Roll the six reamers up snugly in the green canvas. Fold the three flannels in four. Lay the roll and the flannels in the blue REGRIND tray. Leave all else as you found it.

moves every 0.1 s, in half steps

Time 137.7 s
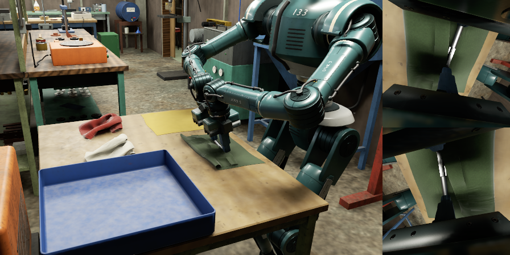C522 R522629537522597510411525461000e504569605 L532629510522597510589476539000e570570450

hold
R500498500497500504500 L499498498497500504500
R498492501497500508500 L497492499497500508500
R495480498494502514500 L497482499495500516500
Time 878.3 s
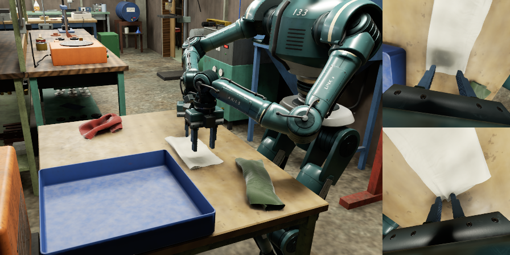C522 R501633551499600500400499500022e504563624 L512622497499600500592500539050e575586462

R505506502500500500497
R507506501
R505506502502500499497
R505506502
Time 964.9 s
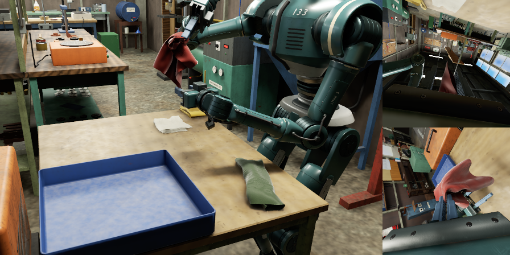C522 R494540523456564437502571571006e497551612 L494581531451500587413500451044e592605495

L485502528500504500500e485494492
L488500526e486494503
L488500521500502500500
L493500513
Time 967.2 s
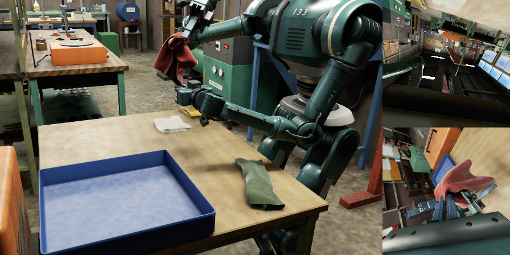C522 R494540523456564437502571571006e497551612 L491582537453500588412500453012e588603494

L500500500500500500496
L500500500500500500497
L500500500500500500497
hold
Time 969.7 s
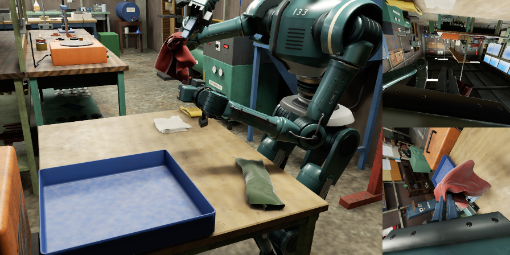C522 R493540525456564437502571571006e498551615 L494579532453502588413478455002e590603490

R489504523 L521480458470504547500
R491504522 L521478458470504547500
R493504521e506498530 L521476462470506547500
R494506519 L518476469470506547500
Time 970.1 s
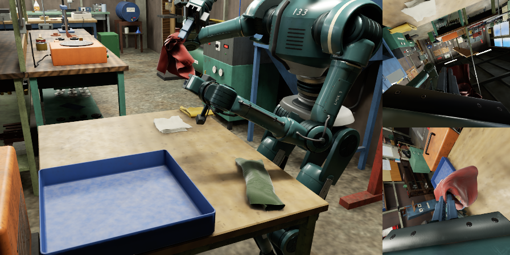C522 R491541530456564437502571571006e499552621 L498575523455506589426441467002e591603482

R493508517 L515474477470508547500
R492508515 L515472481470508547500
R494508514 L515472481471510544500
R496508515 L513470482469510545500
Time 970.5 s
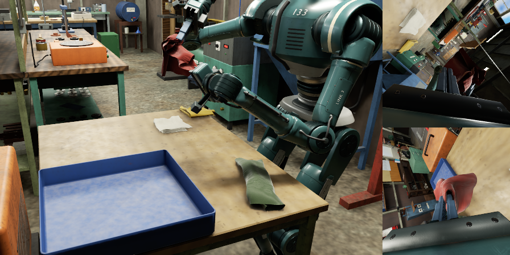C522 R490543533456564437502571571006e501553626 L502569519457512589450415487002e590600476

R496508513 L513470482470510547500
R496508513 L514472484470510547500
R496508513 L512472485471510544500e488488481
R496510513 L513470487471512544500
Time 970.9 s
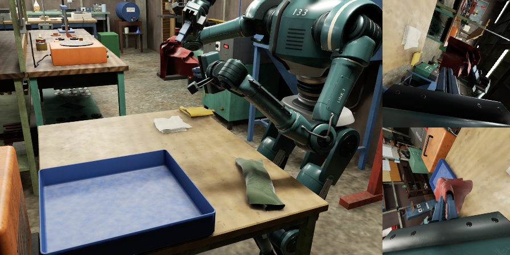C522 R489545536456564437502571571006e502554630 L505563515458519589481403511002e587597470

R497512513 L511468490471514546500
R498512510 L509468491470516547500
R497514508 L510468493471516544500
R499514507 L509466496471516544500
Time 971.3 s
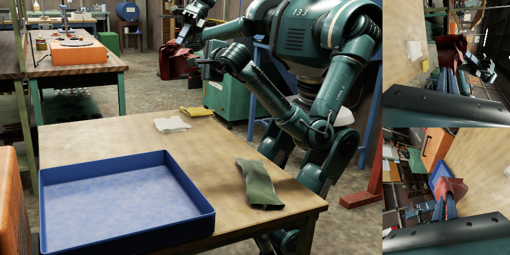C522 R489547538456564437502571571006e504555633 L507557514461524589511406531002e583593465

R502514508 L509466496471518544500
R502516508 L509468496471518544500
R499518507 L507468496471518544500
R499520503 L508466498471518544500
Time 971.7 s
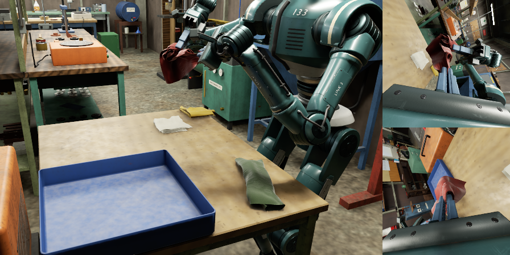C522 R489550539457564437502571571006e506557636 L508550513462531587545424547002e578587461

R502522499 L507466496473520545500e475474490
R504526496 L505468497473522545500
R506530495 L505466497472522543500
R506532495 L505468497474520542500
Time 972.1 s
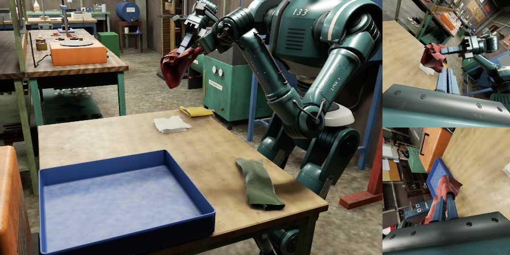C522 R490555538457564436502571570006e508560637 L509543513464537585573454551002e573581459

R504530496 L505470497479518538500
R503526496 L504474498481514530500
R500520500 L503482496489510519500
L504488494496504509500
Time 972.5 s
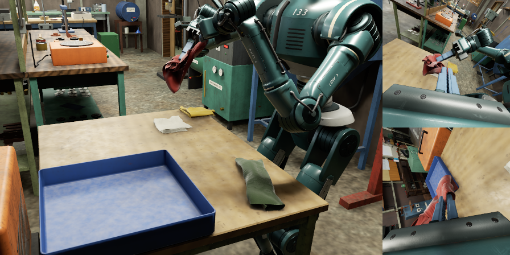C522 R492560537457564436502571570006e509562636 L510538514464542584587483546002e570577457

R497506504503502501500
L500496496500500500500
hold
hold
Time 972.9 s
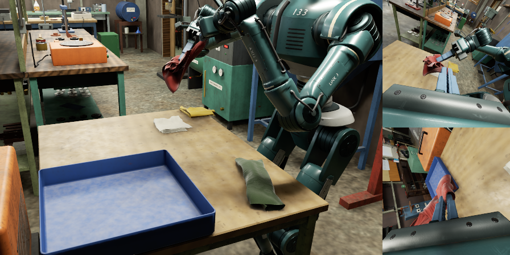C522 R492560537456563436501571570006e509562636 L510537513464542583588485545002e570577457

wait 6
R500500500500500500500
hold
hold
hold
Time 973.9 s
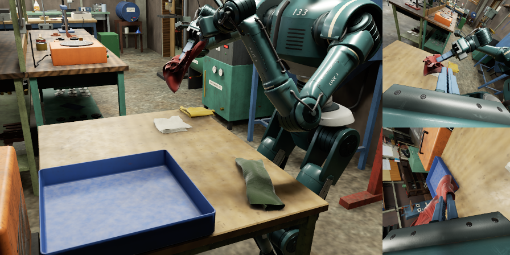C522 R492559536457563435501572569006e509562636 L510537513464542583588485545002e570577457

R499504503502502499540
R499504503502502499540
R498502501503500501538
R498502501
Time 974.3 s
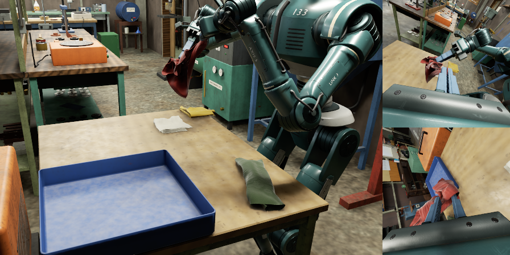C522 R492560537456563436502572570030e509562636 L510537513464542583588485545002e570577457

hold
hold
hold
hold
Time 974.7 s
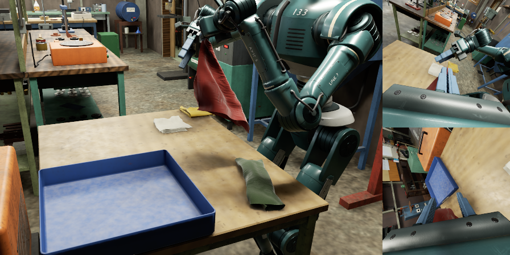C522 R492560537456563436501571570050e509562636 L510537513464542583588484546002e570577457

hold
hold
hold
hold
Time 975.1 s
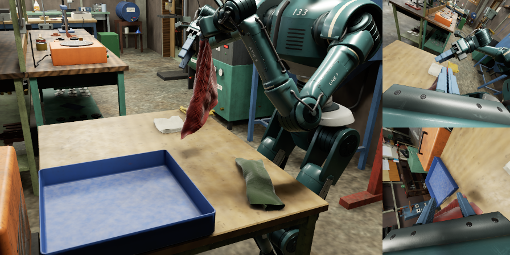C522 R492560537456563436501571570050e509562636 L510537513464542583588484546002e570577457

hold
hold
hold
R499500503
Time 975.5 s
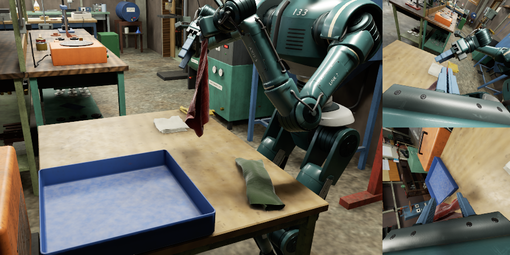C522 R492560537456563436501571570050e509562636 L510537513464542584588484546002e570577457

R502500508502502499500 L501500502
R507492514500502496500 L501502502498500501500
R510486520498502492500
R509490522493502486500 L500504500
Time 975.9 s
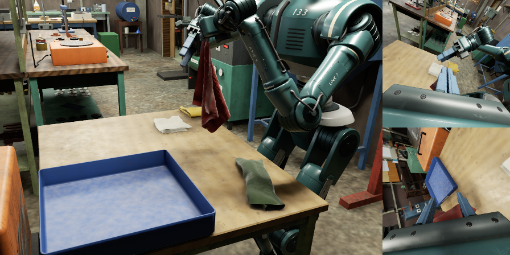C522 R493558539457565437504571570050e509561638 L510537513464542583588485546002e570577457

R507500523489502479500 L500504500
R502508521487504471500 L499504503
R497514517485504465500 L498504501
R496518515484504463500 L500506500
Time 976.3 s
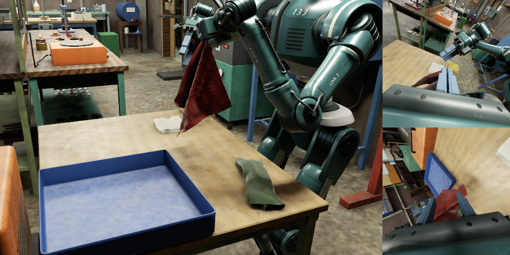C522 R494560544469566432521575563050e514561646 L510538513464542583588485546002e570577457

R496518515485504465500 L500506500
R497518517485504465500 L500504500
R497518517485504465500 L500504500
R495518516485504465500 L500504500
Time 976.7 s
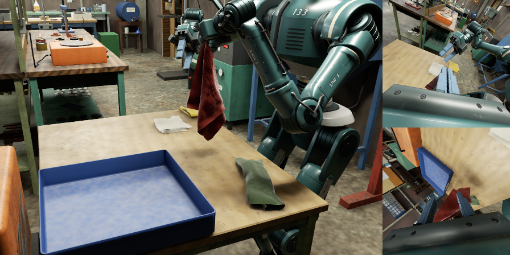C522 R493564547484564425542573554050e520561653 L510539513464542583588485546002e571578457

R496518515483504466500 L500504500
R496518515483504466500 L499506498
R496520515485504465500 L500506500
R498524514487502464500 L500508500
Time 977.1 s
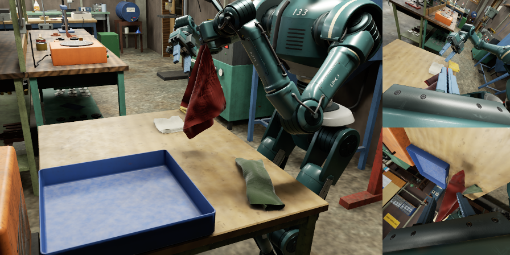C522 R492567551498557418561565544050e526562658 L510540513464542583588485546002e571579457

R499530512487500464500 L500512500
R499536507487500464500 L500516500
R500540504489498465500 L500518500
R502544504488496463500 L500520500
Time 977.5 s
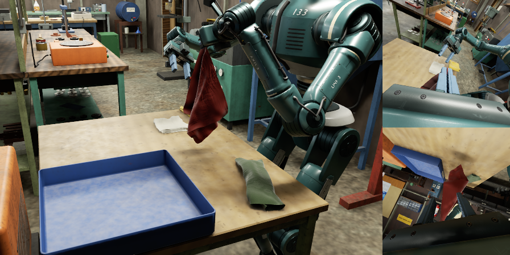C522 R492575553512548413577551539050e530567658 L510543513464542583588485546002e573580457

R502546504488496463500 L500522500
R502546504488498463500 L500520500
R503544505491498464500 L500520500
R503544505489496465500 L500522500
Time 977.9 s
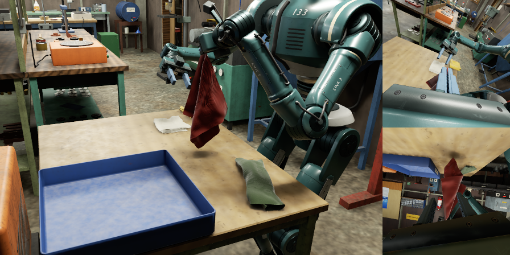C522 R492583553524537410587534537050e532575654 L510547513464542583588485546002e576583458

R502544504488496463500 L500522500
R501546502488496463500 L500522500
R499544503489498465500 L500520500
R500538504492498470500 L500518500
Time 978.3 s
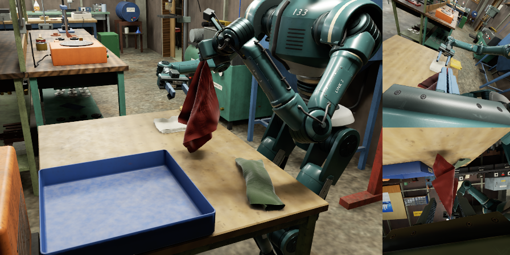C522 R492594554535519408592510538050e534582648 L510552513464542583588485546002e578585458

R502530504493498477500 L500514500
R501518502495498485500 L500508500
R500510500498498492500 L500504500
hold
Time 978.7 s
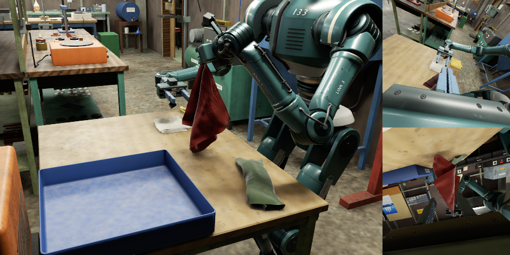C522 R492599555539511408592500539050e534585645 L510555513464542583588485546002e580586458

hold
hold
hold
hold
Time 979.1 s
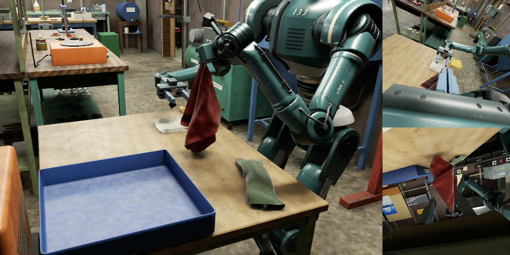C522 R492599555539511409592500539050e534585645 L510555513464542583588485546002e580586458

hold
hold
hold
hold
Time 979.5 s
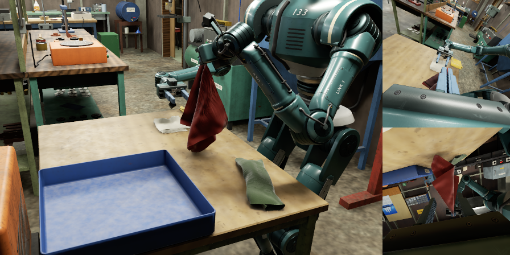C522 R492599555539511408592500539050e534585645 L510555513464542583588485546002e580586458

hold
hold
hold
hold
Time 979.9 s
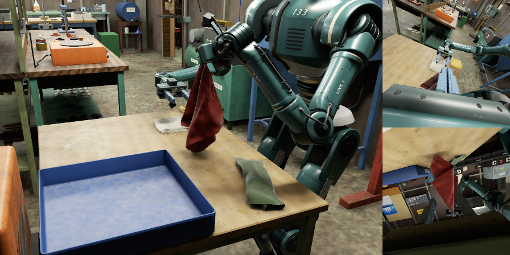C522 R492599555539511408592500539050e534585645 L510555513464542583588485546002e580586458

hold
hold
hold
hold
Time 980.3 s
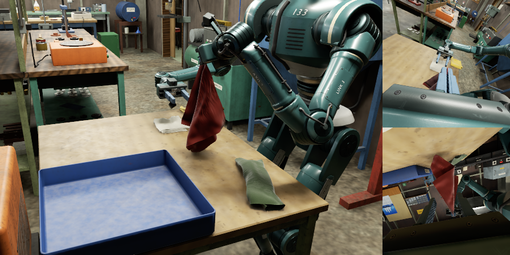C522 R492599555539511408592500539050e534585645 L510555513464542583588485546002e580586458

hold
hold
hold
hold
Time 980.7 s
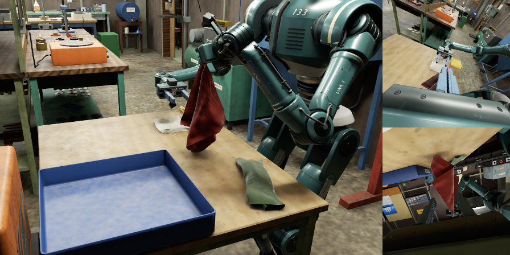C522 R492599555539511408592500539050e534585645 L510555513464542583588485546002e580586458

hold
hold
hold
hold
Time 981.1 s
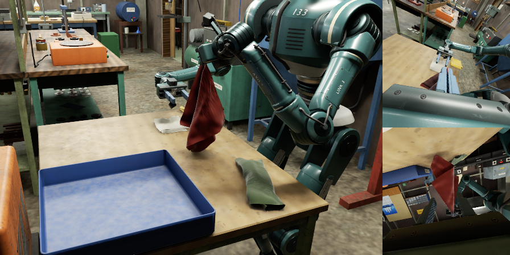C522 R492599555539511408592500539050e534585645 L510555513464542583588485546002e580586458

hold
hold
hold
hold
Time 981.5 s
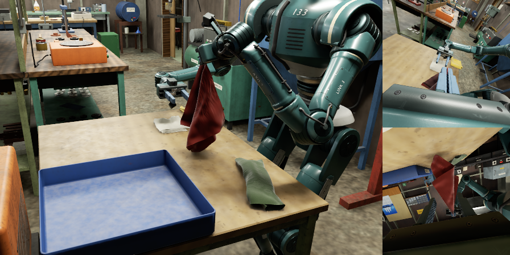C522 R492599555539511408592500539050e534585645 L510555513464542583588485546002e580586458

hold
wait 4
L502500499500502500500
R501500497 L502500499500504500500
R503502496500498500500 L503498501500508500500
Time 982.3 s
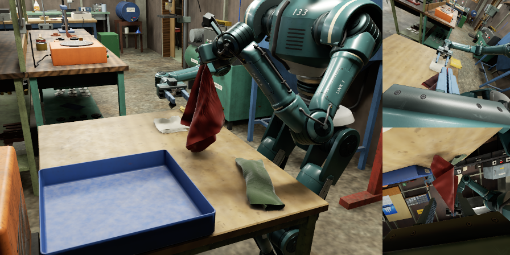C522 R492599555539511408592500539050e534585645 L510555513465542584588485544002e579586458

R504502494502496499500 L504498503500512500500
R505502493502494499500 L504496504500516500500
R507502492501492502500 L506496504501520502500
R506502490501490502500 L507494505500522500500
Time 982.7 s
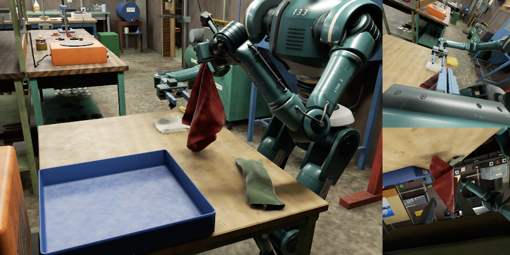C522 R493599553542512410590499543050e533585643 L511554514475542587593485534002e577585458

R505502488503490501500 L507494505500524500500
R506502490503490501500 L509494504498526501500
R506502490501492502500 L509496504500526500500
R508502489501492502500 L509496504500526500500e479480499
